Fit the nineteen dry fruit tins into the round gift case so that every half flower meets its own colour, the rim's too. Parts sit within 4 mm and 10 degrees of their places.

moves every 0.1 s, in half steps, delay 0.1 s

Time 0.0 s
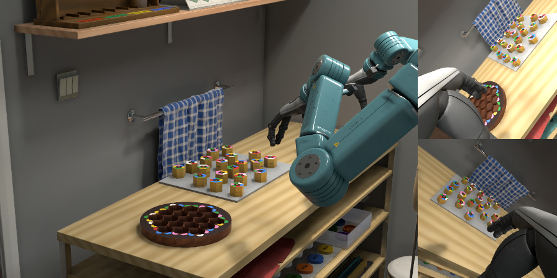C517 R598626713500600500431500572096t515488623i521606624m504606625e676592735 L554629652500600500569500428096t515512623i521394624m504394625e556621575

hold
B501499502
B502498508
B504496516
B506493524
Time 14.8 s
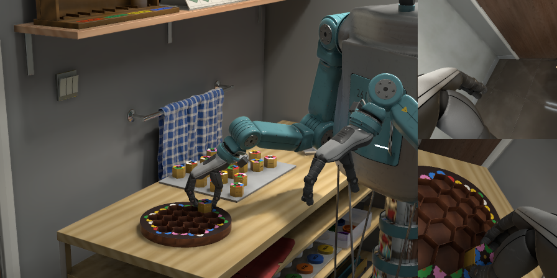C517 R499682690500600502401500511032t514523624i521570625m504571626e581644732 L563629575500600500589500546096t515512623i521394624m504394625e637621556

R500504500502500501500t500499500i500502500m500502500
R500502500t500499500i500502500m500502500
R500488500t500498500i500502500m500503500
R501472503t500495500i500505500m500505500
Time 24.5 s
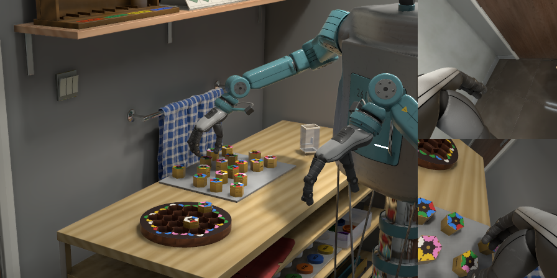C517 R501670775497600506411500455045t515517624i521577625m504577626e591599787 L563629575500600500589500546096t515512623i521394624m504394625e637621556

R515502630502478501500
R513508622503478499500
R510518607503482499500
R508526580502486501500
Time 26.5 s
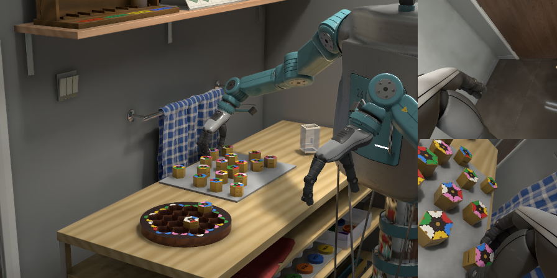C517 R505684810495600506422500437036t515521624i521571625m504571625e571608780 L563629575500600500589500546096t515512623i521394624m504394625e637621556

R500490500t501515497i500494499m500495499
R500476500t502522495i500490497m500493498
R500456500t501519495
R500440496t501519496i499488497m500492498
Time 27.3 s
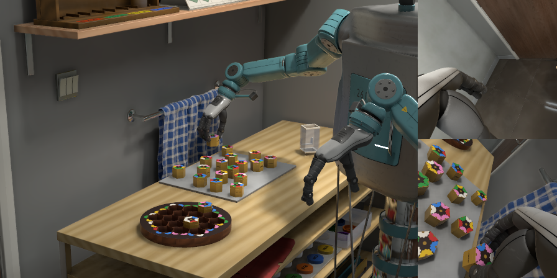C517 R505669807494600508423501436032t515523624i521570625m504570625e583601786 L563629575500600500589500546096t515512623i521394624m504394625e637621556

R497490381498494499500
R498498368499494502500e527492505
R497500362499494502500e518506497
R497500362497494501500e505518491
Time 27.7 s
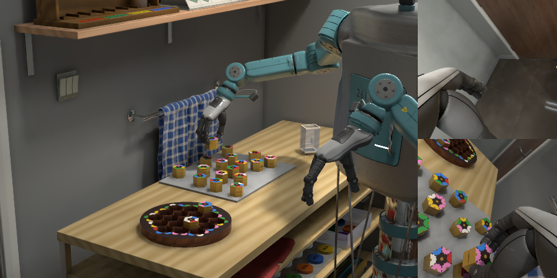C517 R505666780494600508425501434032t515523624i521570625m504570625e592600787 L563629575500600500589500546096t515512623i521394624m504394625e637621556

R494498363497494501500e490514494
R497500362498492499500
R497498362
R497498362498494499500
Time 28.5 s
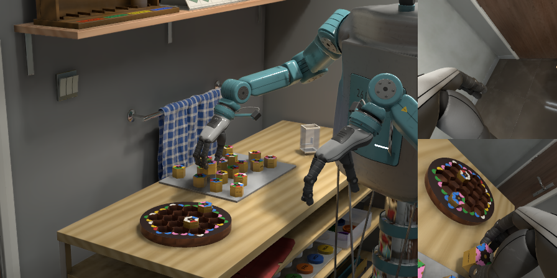C517 R503666722494600507432501427032t515523624i521570625m504570625e575610780 L563629575500600500589500546096t515512623i521394624m504394625e637621556

R496498364498494499500e443568428
R496500364497494501500
R497500362499494502500
R497500365499494502500
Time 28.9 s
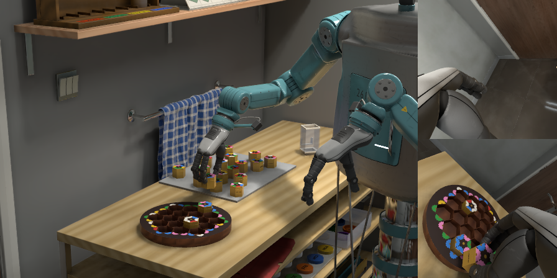C517 R502667693494600506435501424032t515523624i521570625m504570625e563625762 L563629575500600500589500546096t515512623i521394624m504394625e637621556

R497506374498494499500
R498518391498494499500
R498530419
R498536450499498502500
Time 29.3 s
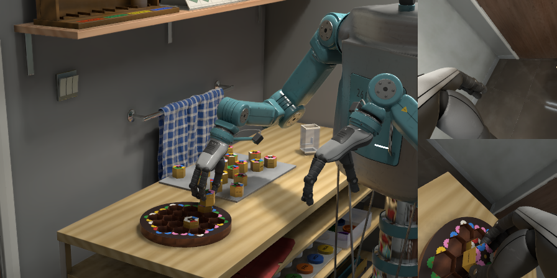C517 R501668670494600506437501422032t515523624i521570625m504570625e557632746 L563629575500600500589500546096t515512623i521394624m504394625e637621556

R500524477
R501510494
hold
hold
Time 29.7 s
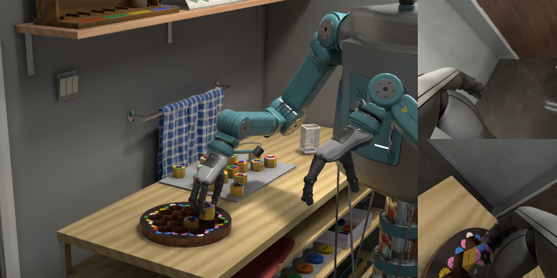C517 R501673663493600506438500421032t515523624i521570625m504570625e557634740 L563629575500600500589500546096t515512623i521394624m504394625e637621556

hold
R500510500501498503500
R500520500501496505500
R502530501501496505500
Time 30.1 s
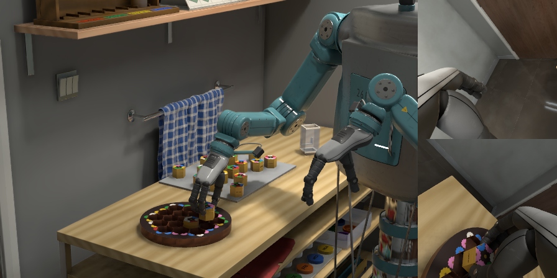C517 R501674663492600506439500421032t515523624i521570625m504570625e558634740 L563629575500600500589500546096t515512623i521394624m504394625e637621556

R500532500501498503500
R500532500
R500528500t500514497i500491498m500494498
R500520500t500505499i500497499m500498499
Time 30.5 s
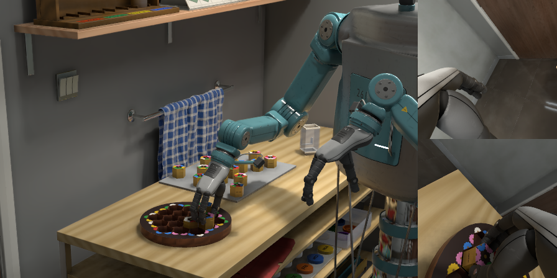C517 R501682663490599506440499420032t516523624i521570625m504570625e560635740 L563629575500600500589500546096t515512623i521394624m504394625e637621556

R500512500t500499500i500501500m500501500
Rt500499500
R500500500t500498500i500502500m500502500
R500488500t500498500i500502500m500503500
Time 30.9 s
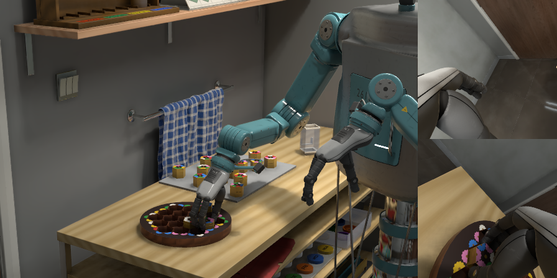C517 R501684663490599506440499420035t515521624i521572625m504571625e560636740 L563629575500600500589500546096t515512623i521394624m504394625e637621556

R501472503t500495500i500505500m500505500
R501454517t500496500i500504500
R503446537
R505452569499500497500t500499500
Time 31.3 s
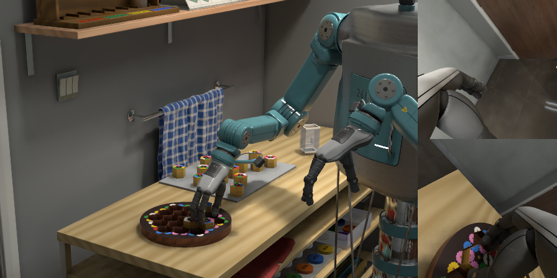C517 R501677666490599506440499420044t515517624i521576625m504576625e559633744 L563629575500600500589500546096t515512623i521394624m504394625e637621556

R508464596
R511482621498500496500
R513494634498500496500e538432614
R512500638498500496500
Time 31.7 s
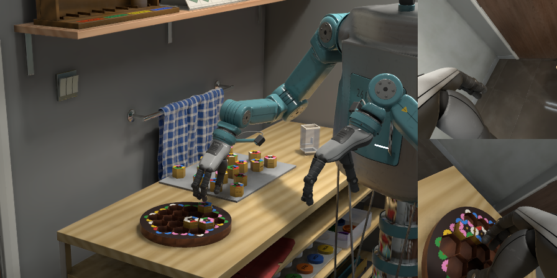C517 R503670687492600505440499420045t515517624i521577625m504577625e564622766 L563629575500600500589500546096t515512623i521394624m504394625e637621556

R513500637498500496500
R512500638499500495500e537394586
R512502638e540402566
R513502637499500497500e544416550
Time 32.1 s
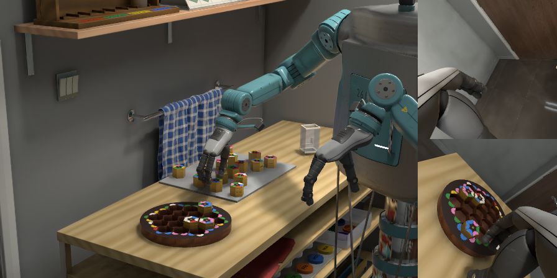C517 R506670713494600503440499420045t515517624i521577625m504577625e571606781 L563629575500600500589500546096t515512623i521394624m504394625e637621556

R512502638500502496500e558450532
R513502641500502496500e570496512
R515502642499500495500e573522500
R516500640e558536489
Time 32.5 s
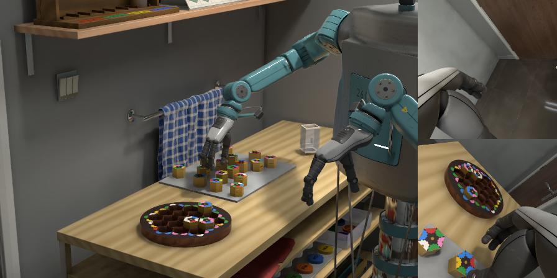C517 R509670746497600502439500420045t515517624i521577625m504577625e587597788 L563629575500600500589500546096t515512623i521394624m504394625e637621556

R514502635498500496500
R514510623
R513520610500500496500
R510528581500500496500
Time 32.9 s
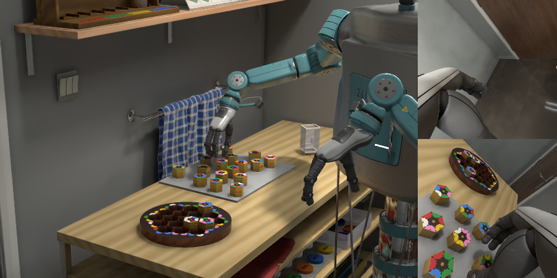C517 R511671770498600500439499420045t515517624i521577625m504577625e591601787 L563629575500600500589500546096t515512623i521394624m504394625e637621556

R504530551
R502520524
hold
hold
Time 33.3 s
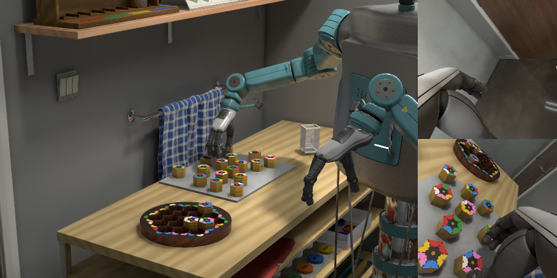C517 R513676783500600500439500420045t515517624i521577625m504577625e588603786 L563629575500600500589500546096t515512623i521394624m504394625e637621556

hold
R501514498
R501526498t500503500i500498500m500498500
R502532501t500505500
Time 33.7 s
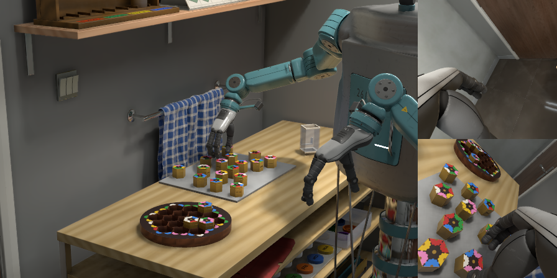C517 R513678783500600500439500420045t515517624i521577625m504577625e588605785 L563629575500600500589500546096t515512623i521394624m504394625e637621556

R500532500t500502500m500498500
R500524500t500505500i500496500m500495500
R500514500t500504500i500496500m500495500
Rt500504500i500496500m500495500
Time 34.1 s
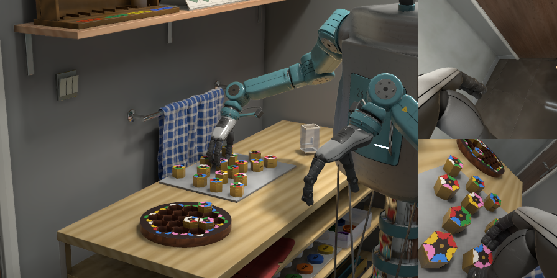C517 R513683783500600500439500420037t515521624i521573625m504573625e586607783 L563629575500600500589500546096t515512623i521394624m504394625e637621556

Rt500499500i500496500m500499500
Rt500505499i500498500m500498499
R500500500t501513497i500494498m500496498
R500490500t502520495i500490497m501494498
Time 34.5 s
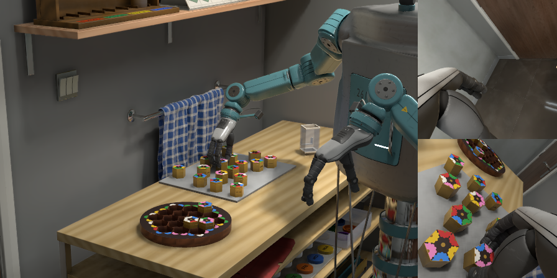C517 R513684783500600500439500420034t515522624i521571625m504571625e586607783 L563629575500600500589500546096t515512623i521394624m504394625e637621556

R500478500t502520495i500489497m501494498
R500456500t501519495m500493498
R499440497e516464519
R498436485500504500500
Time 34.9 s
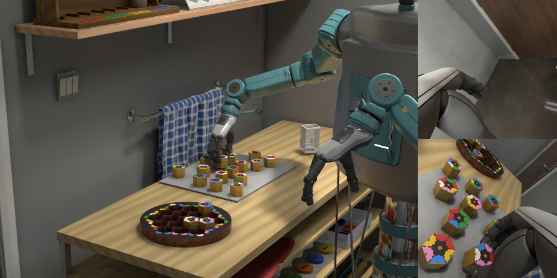C517 R513677783500600500439500421032t516524624i521570625m504571625e589603786 L563629575500600500589500546096t515512623i521394624m504394625e637621556

R494444464500508500500i499488497
R491462434500514500500e527494502
R488478408498522499500e524508496
R484490387500528500500e512508496
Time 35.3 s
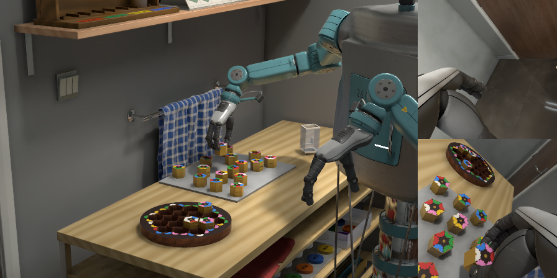C517 R512667773500600501433501425032t515524624i520570625m504571625e594600787 L563629575500600500589500546096t515512623i521394624m504394625e637621556

R482496375500530500500
R481498369497530501500
R482500368497532501500e471536482
R482500368497532501500e467564466
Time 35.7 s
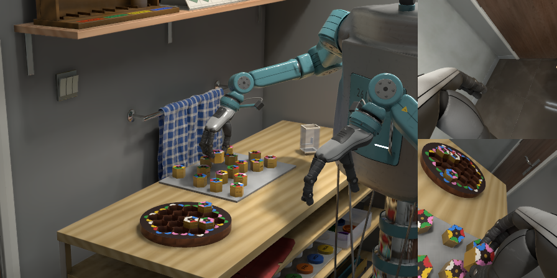C517 R508666750501600501421501439032t515524624i520570625m503570625e592601787 L563629575500600500589500546096t515512623i521394624m504394625e637621556

R481498369499532502500e459584447
R480500371500534500500
R478498370499534502500
R478498370499532502500
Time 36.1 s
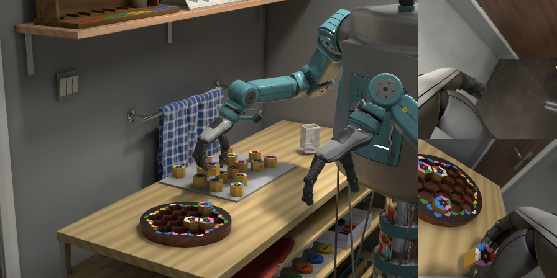C517 R504667718501600501407501462032t515524624i520570625m503570625e580622771 L563629575500600500589500546096t515512623i521394624m504394625e637621556

R479498368499532502500
R479498368500532500500
R479498368500530500500
R481498369499530502500
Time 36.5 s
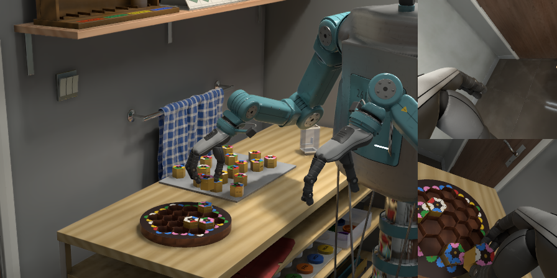C517 R499667690501600500401501485032t515524624i520570625m503570625e569638744 L563629575500600500589500546096t515512623i521394624m504394625e637621556

R482500372499530502500
R484508380500528500500e465504376
R485518393500524500500e454486409
R488530423499518502500e456480450
